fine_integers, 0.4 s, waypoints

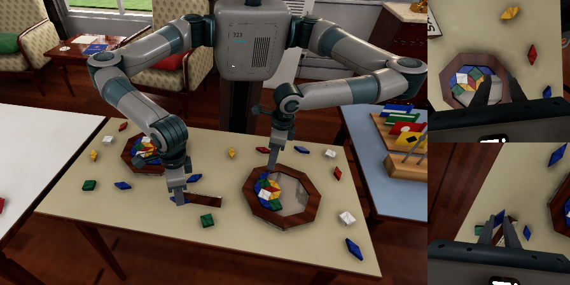R 693 -250 74, 0 0 -100, -97 -22 0, 23. L 536 59 69, 1 0 -100, -96 30 -1, 40. Base. Camera 1112 -145 695, -73 0 -68, -1 100 1
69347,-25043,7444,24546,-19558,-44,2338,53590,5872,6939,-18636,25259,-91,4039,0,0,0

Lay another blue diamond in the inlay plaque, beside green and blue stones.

70431,-8111,7443,24810,-19252,-59,105,47429,5763,6953,-20613,23702,-86,4039,-10,6,-2
